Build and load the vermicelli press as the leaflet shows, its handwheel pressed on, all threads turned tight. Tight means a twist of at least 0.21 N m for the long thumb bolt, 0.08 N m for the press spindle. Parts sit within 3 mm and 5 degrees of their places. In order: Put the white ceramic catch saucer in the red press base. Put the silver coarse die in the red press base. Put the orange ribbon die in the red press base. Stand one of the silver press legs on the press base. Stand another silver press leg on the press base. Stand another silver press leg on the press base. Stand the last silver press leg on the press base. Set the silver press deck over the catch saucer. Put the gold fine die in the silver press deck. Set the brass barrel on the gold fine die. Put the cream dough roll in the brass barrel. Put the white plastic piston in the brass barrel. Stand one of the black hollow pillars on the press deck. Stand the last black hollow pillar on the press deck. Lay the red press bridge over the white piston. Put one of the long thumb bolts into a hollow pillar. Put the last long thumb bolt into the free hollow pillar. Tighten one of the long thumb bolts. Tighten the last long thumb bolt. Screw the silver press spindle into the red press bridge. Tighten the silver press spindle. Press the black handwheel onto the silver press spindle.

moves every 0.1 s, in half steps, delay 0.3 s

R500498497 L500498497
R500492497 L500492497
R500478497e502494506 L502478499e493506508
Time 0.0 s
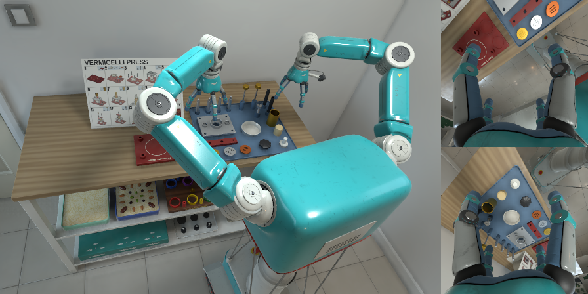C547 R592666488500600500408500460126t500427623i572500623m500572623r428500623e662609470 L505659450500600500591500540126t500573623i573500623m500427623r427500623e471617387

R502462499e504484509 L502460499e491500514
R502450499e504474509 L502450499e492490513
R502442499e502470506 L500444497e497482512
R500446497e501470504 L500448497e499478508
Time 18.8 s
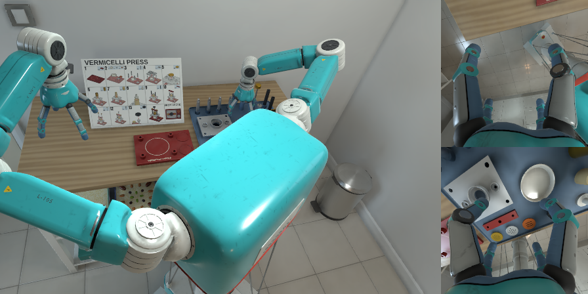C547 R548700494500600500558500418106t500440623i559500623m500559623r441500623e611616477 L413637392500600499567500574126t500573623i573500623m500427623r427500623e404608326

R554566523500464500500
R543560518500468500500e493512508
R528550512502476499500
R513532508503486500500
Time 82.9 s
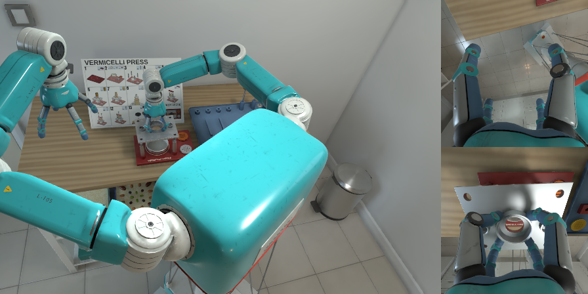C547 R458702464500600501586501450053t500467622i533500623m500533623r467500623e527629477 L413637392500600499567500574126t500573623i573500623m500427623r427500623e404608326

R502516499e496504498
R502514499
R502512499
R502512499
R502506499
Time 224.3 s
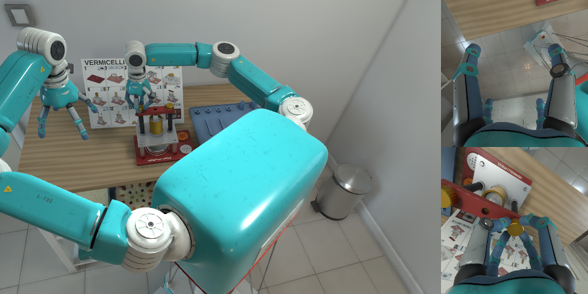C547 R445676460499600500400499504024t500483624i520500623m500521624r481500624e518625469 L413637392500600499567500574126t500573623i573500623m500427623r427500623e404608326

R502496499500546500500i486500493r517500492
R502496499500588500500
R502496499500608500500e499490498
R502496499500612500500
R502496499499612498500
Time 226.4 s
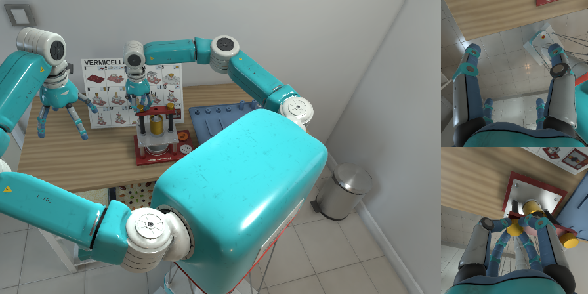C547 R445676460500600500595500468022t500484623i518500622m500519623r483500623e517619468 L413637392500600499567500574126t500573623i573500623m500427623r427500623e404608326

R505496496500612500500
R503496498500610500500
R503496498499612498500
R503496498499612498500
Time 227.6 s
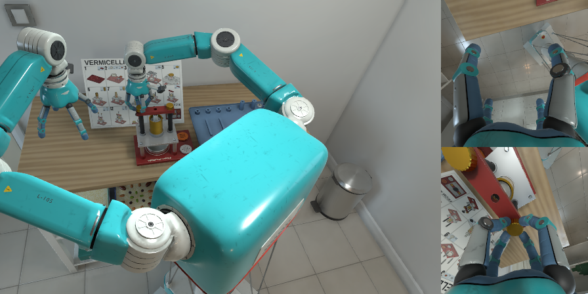C547 R445676460499600500411499455026t500482623i519500623m500521623r480500623e517612466 L413637392500600499567500574126t500573623i573500623m500427623r427500623e404608326

R502496499501388502500
R502498499501388502500
R502498499500388500500i501500501
R502496499500388500500
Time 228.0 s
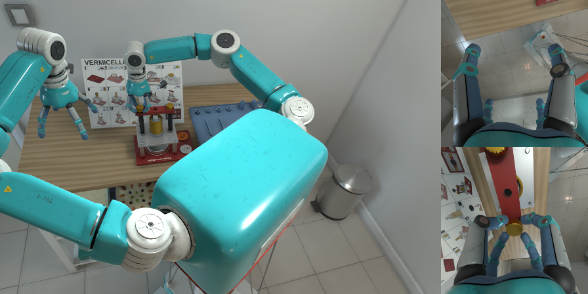C547 R445676460499600499436499423034t500477623i523500623m500525623r477500623e517614466 L413637392500600499567500574126t500573623i573500623m500427623r427500623e404608326

R502496499501388502500i501500500
R503498498501388502500
R502498499501388502500
R500496497500388500500
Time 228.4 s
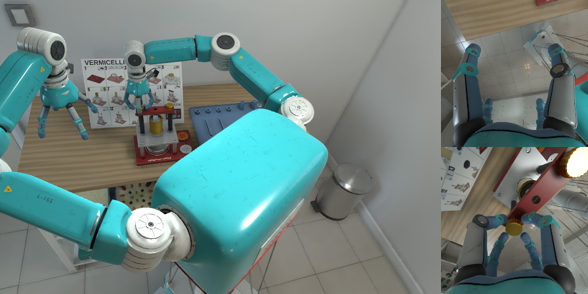C547 R445676460499600499524499403036t500475623i525500623m500525623r476500623e517617467 L413637392500600499567500574126t500573623i573500623m500427623r427500623e404608326

R500496497500388500500
R502498499501388502500
R502498499501388502500
R502496499501388502500
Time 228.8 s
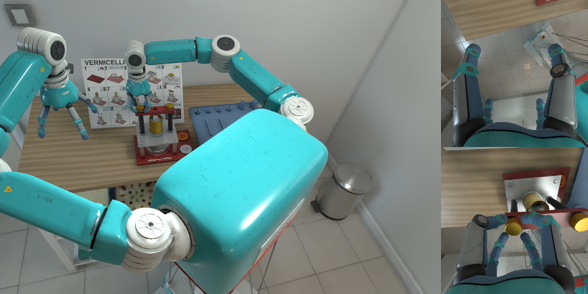C547 R445676460499600499588500452036t500475623i525500623m500525623r476500623e517619468 L413637392500600499567500574126t500573623i573500623m500427623r427500623e404608326

R502496499500388500500
R502498499500388500500
R502498499501390502500
R502496499501388502500
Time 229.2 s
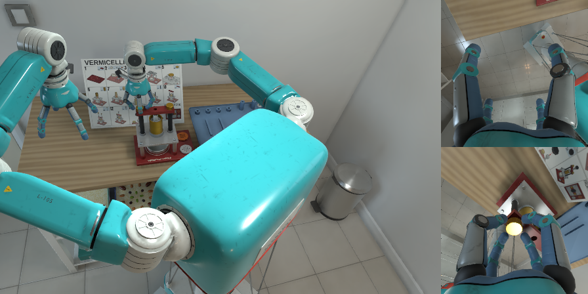C547 R445676460500600499595501532036t500475623i525500623m500525623r476500623e517621468 L413637392500600499567500574126t500573623i573500623m500427623r427500623e404608326

R502496499501388502500
R500498497500388500500
R502498499500388500500
R502498499501388502500
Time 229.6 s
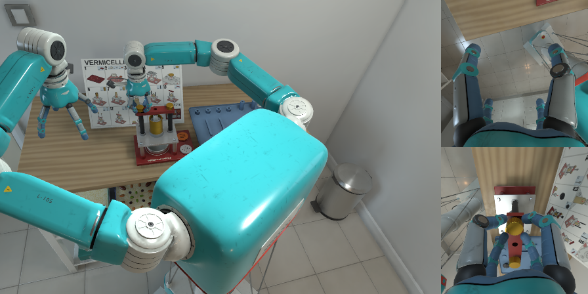C547 R445676460500600500541501591036t500475623i525500623m500525623r476500623e517622469 L413637392500600499567500574126t500573623i573500623m500427623r427500623e404608326

R502496499501388502500
R502496499501388502500
R503496498500388500500t500504500i496500500m500496500r505500500
R503496498502388499500t500505500m500495500r506500500
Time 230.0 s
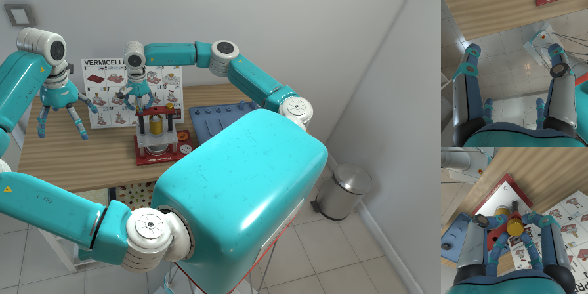C547 R445676460499600500460500592036t500475623i525500623m500525623r476500623e517624469 L413637392500600499567500574126t500573623i573500623m500427623r427500623e404608326

R502498499503396500500t500505500i496500500m500495500
R500498497500432500500t500505500i495500500m500495500r506500500
Rt500505500m500499499r501500499
R500498497500496500500t500505500i495500500m500500499r501500499
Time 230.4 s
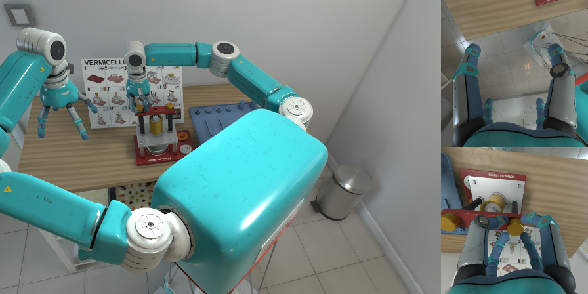C547 R445676460499600500406499533031t500478623i523500623m500522623r479500624e518625469 L413637392500600499567500574126t500573623i573500623m500427623r427500623e404608326

Rt500501500i499500500m500497499r503500499
R502496499500508500500t500506497i492500496m500488496r512500495
R502498499500546500500t500511494i485500492m500481492r520500491
R502498499500588500500t500513493i482500490m500479490r521500489
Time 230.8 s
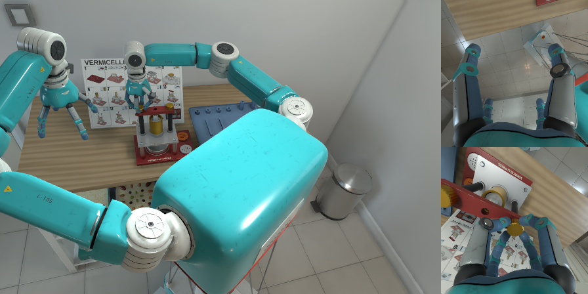C547 R445676460499600500400499504025t500483624i519500623m500521623r480500624e517625469 L413637392500600499567501574126t500573623i573500623m500427623r427500623e404608326

R502496499500608500500i483500491r520500490e504488499
R502496499500612500500t500510495i486500493m500484492r517500492
R502496499500612500500
R502496499500614500500r516500492
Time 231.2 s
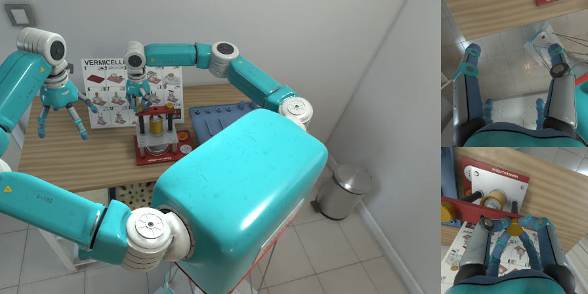C547 R445676460499600500406499535022t500484623i518500622m500519623r482500623e517625469 L413637392500600499567500574126t500573623i573500623m500427623r427500623e404608326

R503496500500612500500
R503496500500612500500i485500493m500483492r517500492
R503496500500612500500t500512493i483500491m500481490r519500490
R503496500500614500500t500513493i481500490m500479489r521500489
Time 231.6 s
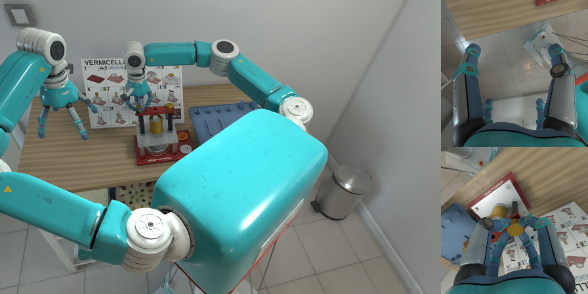C547 R445676460500600500463500593022t500484623i518500622m500519623r482500623e517623469 L413637392500600499567500574126t500573623i573500623m500427623r427500623e404608326

R504496499500612500500t500514492i480500489m500478488r522500488
R504496499500612500500
R504496499500612500500m500479489
R504496499500614500500
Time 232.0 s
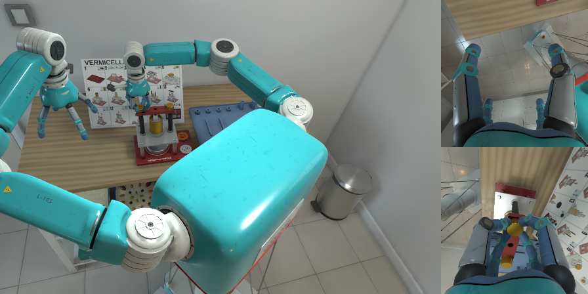C547 R445677460500600500543500590022t500484623i518500622m500519623r483500623e517622468 L413637392500600499567500574126t500573623i573500623m500427623r427500623e404608326

R504496499498614501500
R504496499498612501500
R504496499499612498500
R504496499499612498500
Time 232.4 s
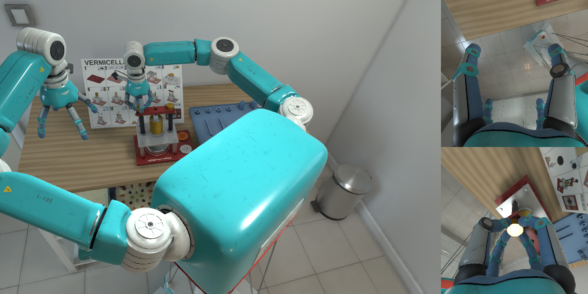C547 R445677460500600500596500529022t500484623i518500622m500519623r483500623e517621468 L413637392500600499567500574126t500573623i573500623m500427623r427500623e404608326

R503496498500614500500
R503496498500612500500
R505496496499612498500e502484496
R505496496499612498500
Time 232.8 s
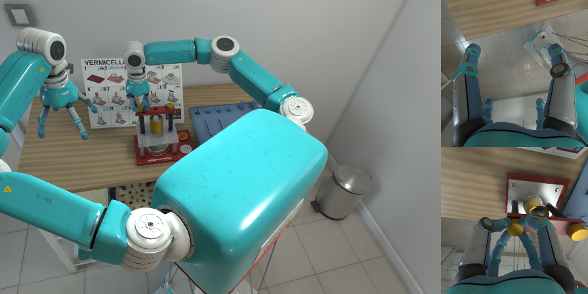C547 R445677460499600499586500449022t500484623i518500622m500519623r483500623e517619468 L413637392500600499567500574126t500573623i573500623m500427623r427500623e404608326

R503496498500612500500
R503496498500610500500
R503496498499612498500
R503496498499612498500t500511495i485500493m499483493r517500492
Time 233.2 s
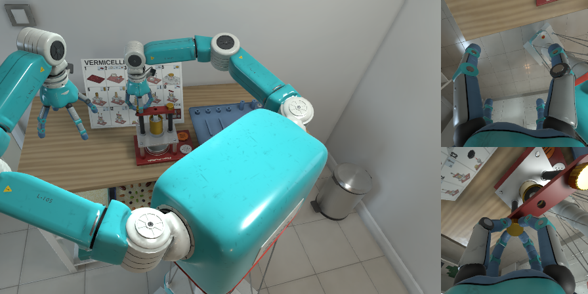C547 R445677460499600499521499402022t500484623i517500622m500519623r482500623e517616467 L413637392500600499567500574126t500573623i573500623m500427623r427500623e404608326

R503496498500614500500t500504499i495500498m500494498r506500498
R502496496500604500500t500499500i501500500m500501500r499500500
R503496498500566500500t500498500i502500500m500502500r498500500
R502498499500518500500t500497499i503500499m500503499r497500499
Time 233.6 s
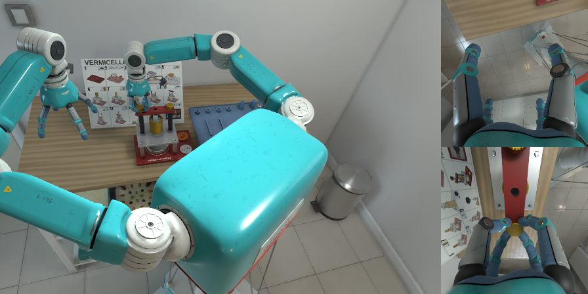C547 R445677460499600500442499418022t500484623i518500622m500519623r482500623e517614466 L413637392500600499567500574126t500573623i573500623m500427623r427500623e404608326

R502498499500460500500t500496499i504500499m500504499r497500499
R502498499500414500500t500495500i505500501m500504500r495500500
R502496499500394500500m500502500r496500500
R502496499501392502500i502500501
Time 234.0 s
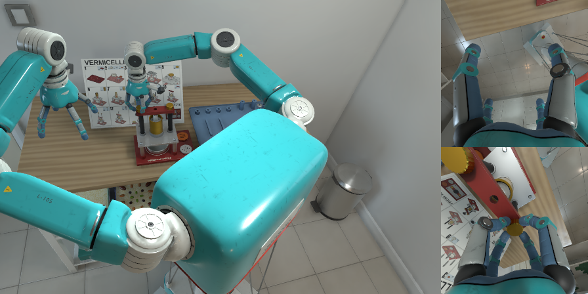C547 R445677460499600500411499455027t500481623i520500622m500522623r479500624e517612466 L413637392500600499567500574126t500573623i573500623m500427623r427500623e404608326

R502498499501392502500t500498500i501500500
R502498499500390500500
R502496499500390500500
R502498499501390502500
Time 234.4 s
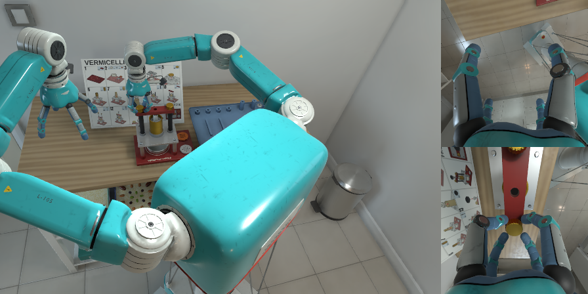C547 R445677460499600499461499408035t500477623i524500623m500524623r475500623e517615467 L413637392500600499567500574126t500573623i573500623m500427623r427500623e404608326

R502496499501390502500
R502496499501392502500
R500498497500392500500
R500498497502390499500
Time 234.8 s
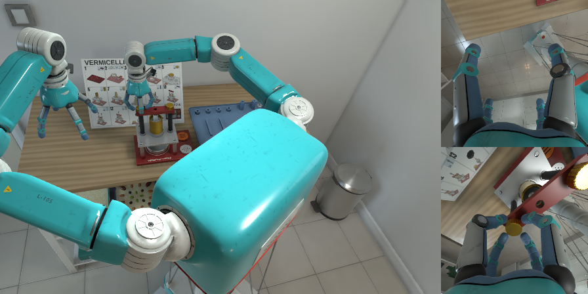C547 R445677460499600499540499408036t500475623i524500623m500524623r475500623e518618468 L413637392500600499567500574126t500573623i573500623m500427623r427500623e404608326

R502496499501390502500
R502496499501390502500
R502496499501390502500
R502498496500392500500
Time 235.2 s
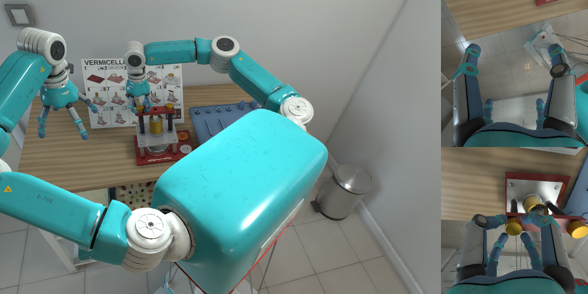C547 R445677460500600499593500464036t500475623i525500623m500524623r475500623e517620468 L413637392500600499567500574126t500573623i573500623m500427623r427500623e404608326

R502498499500392500500
R502498499501390502500
R502496499501390502500
R502496499500390500500
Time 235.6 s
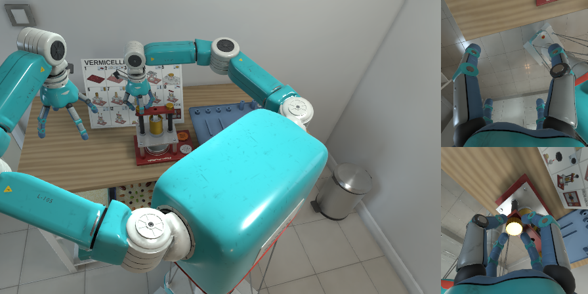C547 R445677460500600499590501543036t500475623i525500623m500524623r475500623e517621468 L413637392500600499567500574126t500573623i573500623m500427623r427500623e404608326

R502498499500390500500
R502498499500390500500t500503500i496500500m500496500r504500500
R502496499501392502500t500504500i495500500r505500500
R502496499501398502500t500504500m500496500r505500500
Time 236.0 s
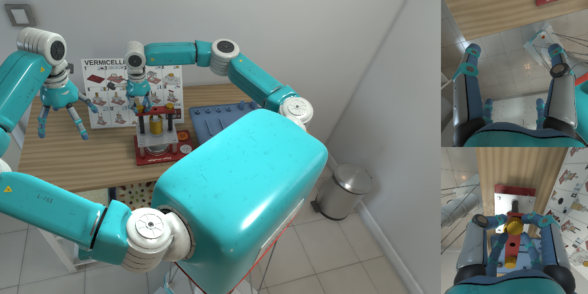C547 R445676460500600500532500595036t500475623i525500623m500524623r475500623e517623469 L413637392500600499567500574126t500573623i573500623m500427623r427500623e404608326

R502498499500436500500t500504500i495500500m500495500r505500500
R502498499500474500500t500504500i495500500r505500500
Rt500504500i500500499m500495500r505500500
Ri501500500m500501500r503500500
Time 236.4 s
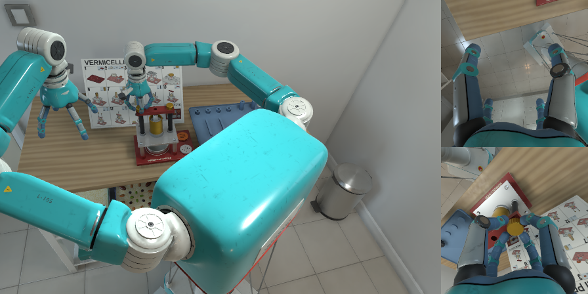C547 R445677460499600500456500590029t500479623i521500623m500521623r479500623e518624469 L413637392500600499567500574126t500573623i573500623m500427623r427500623e404608326

R503496498500508500500t500505498i490500496m500491496r508500496
R500498497500542500500t500509495i482500492m500485492r514500492
R500498497500580500500t500509495i482500492m500483492r515500492
R502496499500600500500
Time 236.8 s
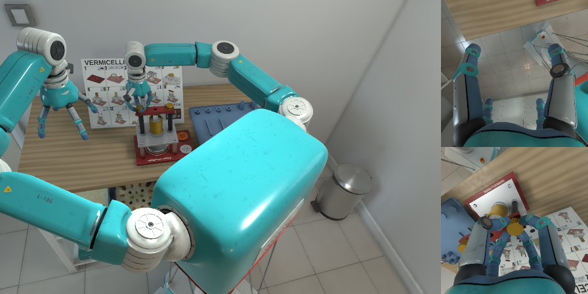C547 R445677460499600500446500584025t500482623i521500623m500519624r482500624e517624469 L413637392500600499567500574126t500573623i573500623m500427623r427500623e404608326

R502496499500604500500e502490499
R502496499500602500500
R502496499499602498500i484500493
R503496500499602498500
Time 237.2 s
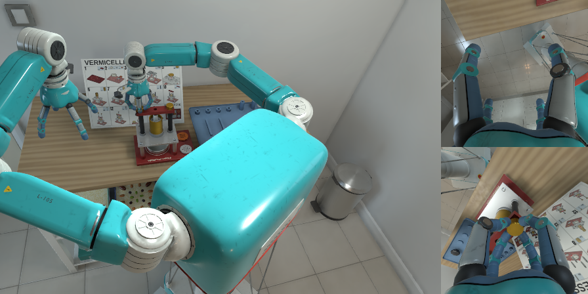C547 R445677460499600500492500600022t500483622i519500623m500518623r483500623e517624469 L413637392500600499567500574126t500573623i573500623m500427623r427500623e404608326

R503496500500604500500
R503496500500602500500
R503496500500602500500t500510495i482500491m501483492r516500492
R503496500500604500500t500512494i480500490m501481490r518500490
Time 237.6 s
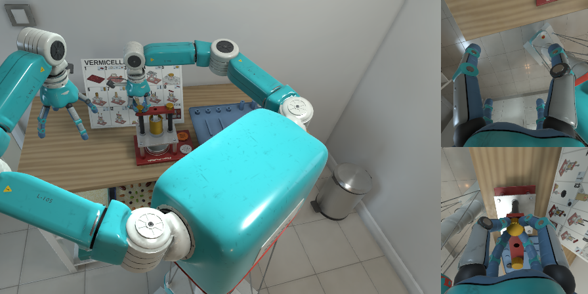C547 R445677460500600499562500578022t500482622i519500623m500518623r483500623e517622468 L413637392500600499567500574126t500573623i573500623m500427623r427500623e404608326

R504496499500602500500t500513493i478500489m501480489r520500489
R504496499499604498500m501480489
R504496499499602498500m501480489
R503496498500604500500m501480489e500486497
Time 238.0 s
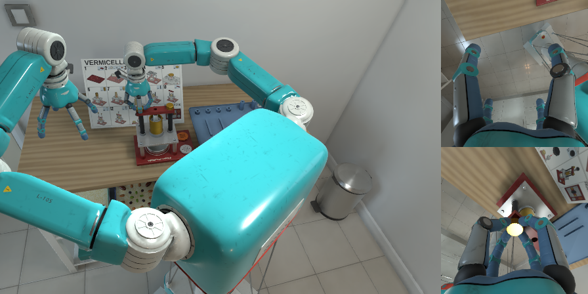C547 R445677460499600499599501515022t500482622i518500623m500518623r483500623e517621468 L413637392500600499567500574126t500573623i573500623m500427623r427500623e404608326

R504496499500604500500
R504496499500602500500
R504496499500602500500
R503496498500604500500
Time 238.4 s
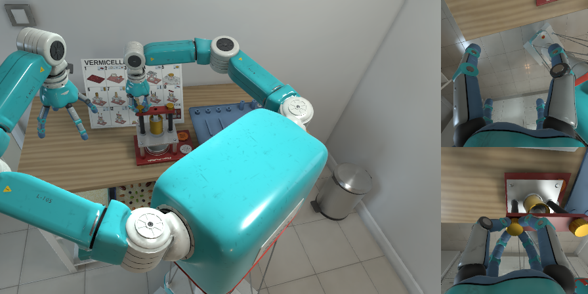C547 R445677460499600499582500442022t500483622i518500623m500518623r483500623e517619468 L413637392500600499567500574126t500573623i573500623m500427623r427500623e404608326

R503496498497596500500
R503496498498562501500
R503496498500526500500
hold
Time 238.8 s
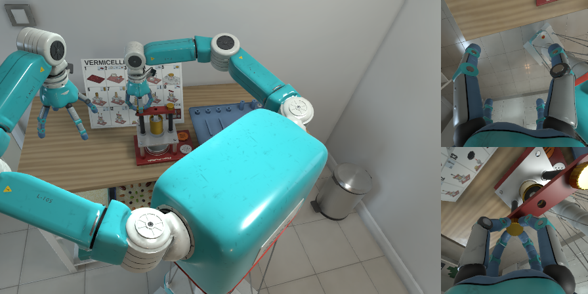C547 R445677460499600500520500402022t500483622i518500623m500518623r483500623e517617467 L413637392500600499567500574126t500573623i573500623m500427623r427500623e404608326

hold
R503498498500534500500
R503498498500568500500
R502498496500584500500
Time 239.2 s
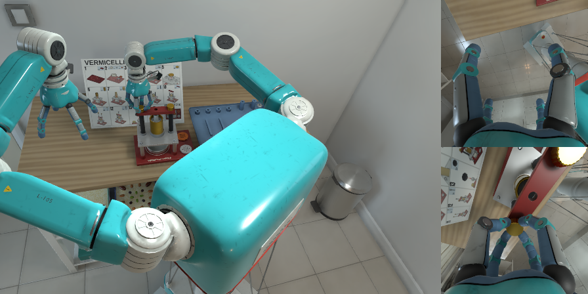C547 R445677460499600500493500400022t500483622i518500623m500518623r483500623e517616467 L413637392500600499567500574126t500573623i573500623m500427623r427500623e404608326

R502498496500580500500
R503498498500552500500
R502498499
R502498499500506500500
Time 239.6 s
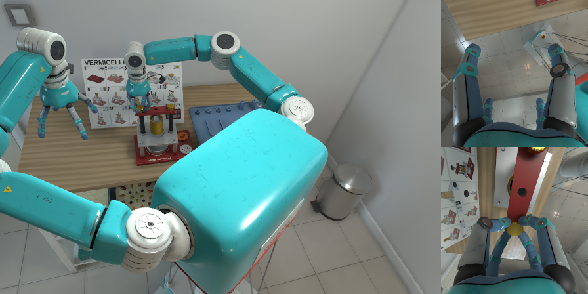C547 R445677460499600500457499410022t500483622i518500623m500518623r483500623e517615467 L413637392500600499567500574126t500573623i573500623m500427623r427500623e404608326

hold
Rt500510495i484500492m501485492r516500492
R502498499498504501500t500503499i494500498m500495498r506500498
R502498499498506501500t500499500i501500500m500501500r499500500
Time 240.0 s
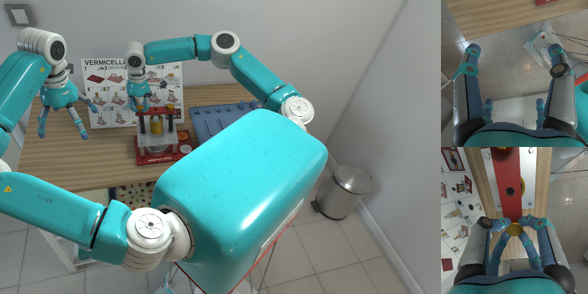C547 R445677460499600500438499422022t500483622i517500623m500517622r483500623e517615466 L413637392500600499567500574126t500573623i573500623m500427623r427500623e404608326

Rt500498500i502500500m500502500r498500500
R502498499500496500500t500497500i503500500m500503500r497500500
R502498499502462499500t500496500i504500500m500504500r497500500
R502496499503424500500t500494500i508500500m500507500r492500499
R502496499501406502500t500495500r494500499
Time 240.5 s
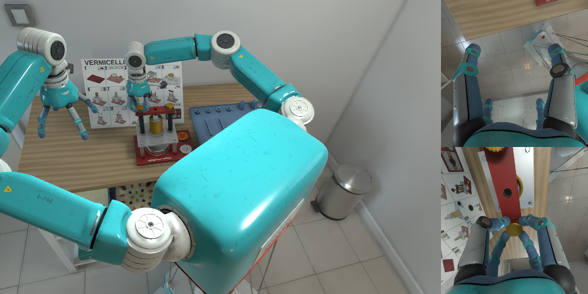C547 R445677460499600499436499423026t500481623i519500623m500520623r480500624e517615467 L413637392500600499567500574126t500573623i573500623m500427623r427500623e404608326

R502496499500404500500t500496500r496500500
R502496499500404500500
R502494499500408500500
R504474499501438502500
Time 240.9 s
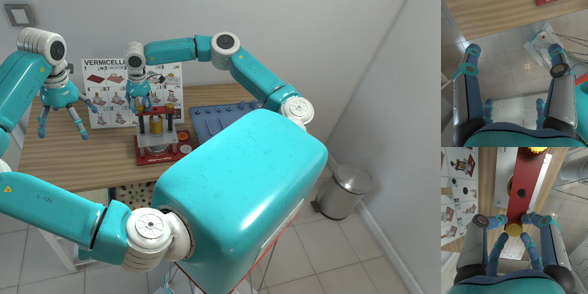C547 R445677460499600500477499403037t500475623i525500623m500525623r474500623e517616467 L413637392500600499567500574126t500573623i573500623m500427623r427500623e404608326

R510454503501472502500
R535450517500478500500
R564464533500470500500i499500499r501500499
R581480543500464500500i499500500r501500500
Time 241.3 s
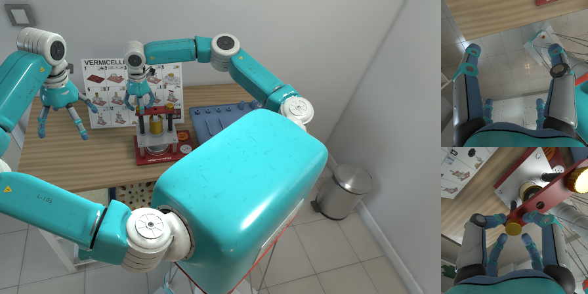C547 R445675460499600499537500407041t500473623i527500623m500527623r473500623e518617468 L413637392500600499567500574126t500573623i573500623m500427623r427500623e404608326

R585494545500462500500
R583502543500462500500
R582504541500462500500e579496537
R582508544499462498500
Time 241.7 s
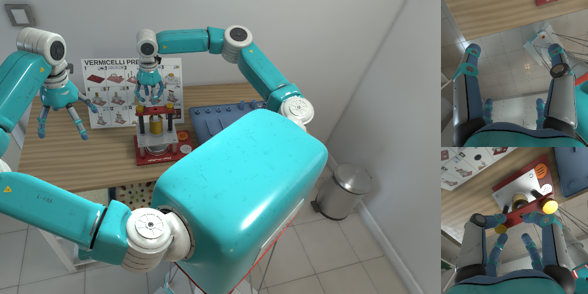C547 R456668466499600500555500417041t500473623i527500623m500527623r474500623e529612475 L413637392500600499567500574126t500573623i573500623m500427623r427500623e404608326

R582510544499462498500
R583512543500462500500
R583514543500462500500
R582514544502462499500
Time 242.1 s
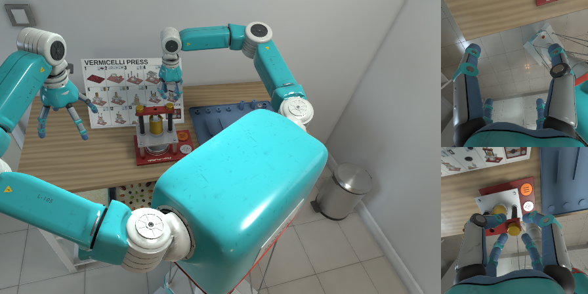C547 R474669476499600499577500436041t500473623i526500623m500527623r474500623e546612484 L413637392500600499567500574126t500573623i573500623m500427623r427500623e404609326

R581514543502462499500
R581516543500462500500
R581518543500464500500
R581518543500462500500
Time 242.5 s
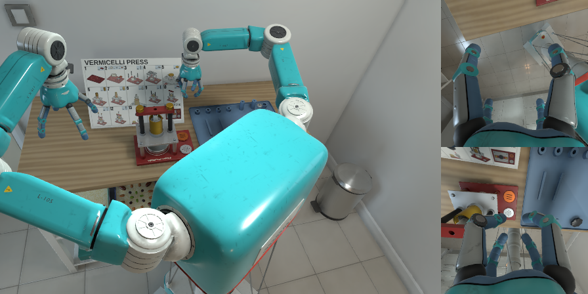C547 R491673486499600500592500460041t500473623i526500623m500527623r474500623e564614488 L413637392500600499567500574126t500573623i573500623m500427623r427500623e404609326

R579518541500462500500
R581520543500462500500e568500488
R581522543500462500500e564500486
R578522542500462500500e560500484
